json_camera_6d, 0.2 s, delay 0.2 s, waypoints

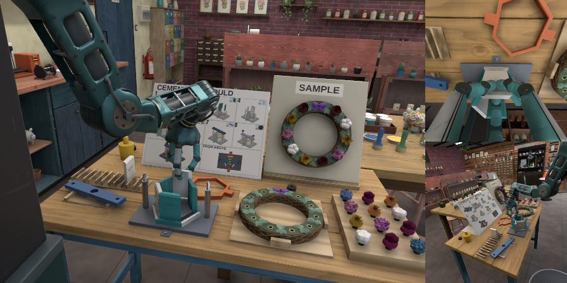R -88 89 884, -5 95 30, 76 24 -61, 7, tips 0 -8 149, 7 4 151, -17 10 152. Base. Camera 520, 4 -93 -37
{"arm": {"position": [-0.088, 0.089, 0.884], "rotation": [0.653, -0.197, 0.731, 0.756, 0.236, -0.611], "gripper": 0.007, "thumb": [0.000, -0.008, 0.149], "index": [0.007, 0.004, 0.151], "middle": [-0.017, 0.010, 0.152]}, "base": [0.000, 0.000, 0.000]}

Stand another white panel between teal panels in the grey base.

{"arm": {"position": [-0.089, 0.097, 0.880], "rotation": [0.651, -0.193, 0.734, 0.757, 0.233, -0.610], "gripper": 0.000, "thumb": [0.000, -0.002, 0.146], "index": [-0.007, -0.004, 0.142], "middle": [0.000, 0.000, 0.143]}, "base": [0.000, 0.000, 0.000]}
